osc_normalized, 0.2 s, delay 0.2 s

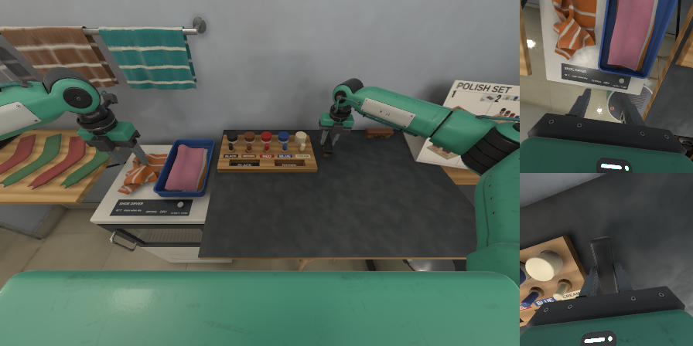R 676 -281 904, 0 -1 -100, -12 -99 0, 31. L 477 382 1009, 0 0 -100, 0 -100 0, 58. Base. Head 0 52. Camera 130 1 1393, 61 0 -79, 0 -100 0

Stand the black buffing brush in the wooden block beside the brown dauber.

[-0.054, 0.020, 0.021, -0.002, -0.001, -0.119, 0.58, 0.000, 0.000, 0.000, 0.000, 0.000, 0.000, -0.05, 0.000, 0.000, 0.000, 0.000, 0.000]
